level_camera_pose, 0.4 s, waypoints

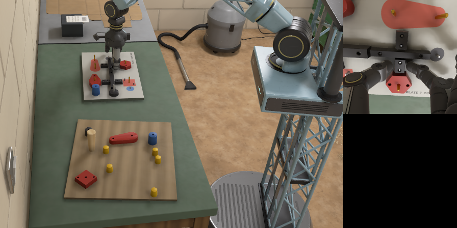R -170 1132 1848, -1 100 -1, -19 1 98, 26, tips 0 -27 176, 30 113 167, 0 23 178, -30 112 167. Base. Camera 2031, 5 61 79, 100 -9 0
R457783712499600499481501598026t500500500i500500500m500500500r500500500 B500500500

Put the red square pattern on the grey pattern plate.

R457773700500600500481500598031t500497500i500510492m500504500r500511491
